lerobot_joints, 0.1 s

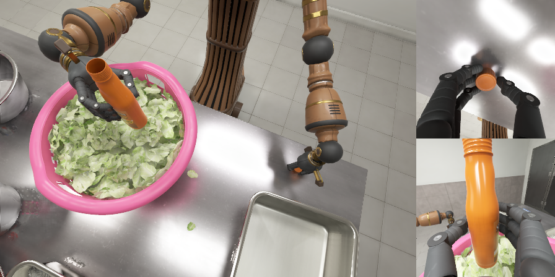R joints 54 -3 59 80 -71 25, 777 18 485, 31 95 0, 95 -31 0, 43, tips 0 -34 144, 23 27 146, 0 26 146, -23 26 146. L joints 38 31 37 25 -80 95, 579 573 22, 0 0 -100, 49 -87 0, 38, tips 0 29 145, 23 -14 147, 0 -27 147, -23 -14 147. Torso joints 833. Camera 925 277 888, -34 -12 -93, -39 92 3
{"right_j1.pos": 53.7, "right_j2.pos": -3.4, "right_j3.pos": 59.4, "right_j4.pos": 79.8, "right_j5.pos": -71.4, "right_j6.pos": 24.5, "right_grip.pos": 34, "right_thumb_x.pos": 0.0, "right_thumb_y.pos": -33.8, "right_thumb_z.pos": 144.2, "right_index_x.pos": 23.0, "right_index_y.pos": 26.8, "right_index_z.pos": 146.4, "right_middle_x.pos": 0.0, "right_middle_y.pos": 26.4, "right_middle_z.pos": 146.3, "right_ring_x.pos": -23.0, "right_ring_y.pos": 25.9, "right_ring_z.pos": 146.3, "left_j1.pos": 37.5, "left_j2.pos": 31.1, "left_j3.pos": 37.4, "left_j4.pos": 24.5, "left_j5.pos": -80.2, "left_j6.pos": 94.6, "left_grip.pos": 30, "left_thumb_x.pos": 0.0, "left_thumb_y.pos": 29.1, "left_thumb_z.pos": 145.3, "left_index_x.pos": 23.0, "left_index_y.pos": -14.3, "left_index_z.pos": 146.9, "left_middle_x.pos": 0.0, "left_middle_y.pos": -26.7, "left_middle_z.pos": 146.9, "left_ring_x.pos": -23.0, "left_ring_y.pos": -14.1, "left_ring_z.pos": 146.7, "t1.pos": 833.3}

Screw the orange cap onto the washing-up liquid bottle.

{"right_j1.pos": 53.6, "right_j2.pos": -3.4, "right_j3.pos": 59.7, "right_j4.pos": 79.7, "right_j5.pos": -71.5, "right_j6.pos": 24.7, "right_grip.pos": 22, "right_thumb_x.pos": 0.0, "right_thumb_y.pos": -7.4, "right_thumb_z.pos": 135.9, "right_index_x.pos": 23.0, "right_index_y.pos": 12.8, "right_index_z.pos": 142.8, "right_middle_x.pos": 0.0, "right_middle_y.pos": 11.5, "right_middle_z.pos": 142.3, "right_ring_x.pos": -23.0, "right_ring_y.pos": 12.0, "right_ring_z.pos": 142.3, "left_j1.pos": 37.4, "left_j2.pos": 31.2, "left_j3.pos": 37.6, "left_j4.pos": 24.6, "left_j5.pos": -80.2, "left_j6.pos": 94.6, "left_grip.pos": 30, "left_thumb_x.pos": 0.0, "left_thumb_y.pos": 28.4, "left_thumb_z.pos": 145.3, "left_index_x.pos": 23.0, "left_index_y.pos": -8.8, "left_index_z.pos": 146.9, "left_middle_x.pos": 0.0, "left_middle_y.pos": -26.7, "left_middle_z.pos": 146.8, "left_ring_x.pos": -23.0, "left_ring_y.pos": -9.2, "left_ring_z.pos": 146.8, "t1.pos": 833.4}
